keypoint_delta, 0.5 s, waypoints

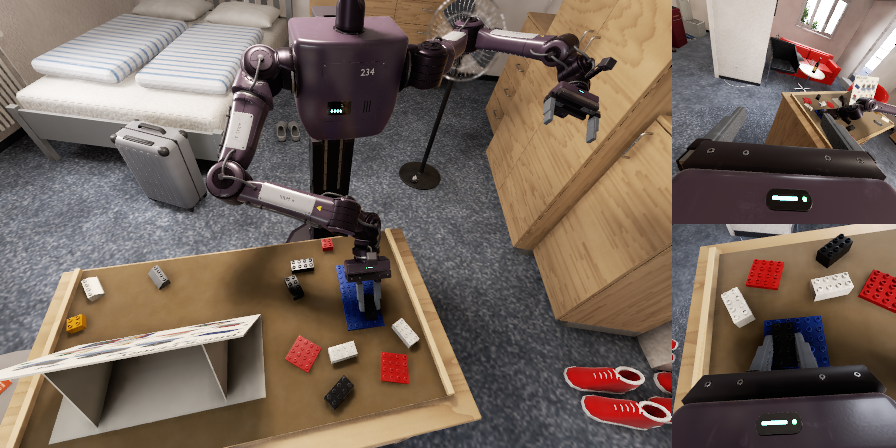R 121 741 346, 11 73 -68, -99 0 -16, 30. L 616 418 688, -34 29 -90, -93 -23 28, 110. Base. Camera 781, 4 77 64, 100 -5 0

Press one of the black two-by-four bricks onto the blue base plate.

R500520500468505500528505510 L500500499501501501501501501 B500500500
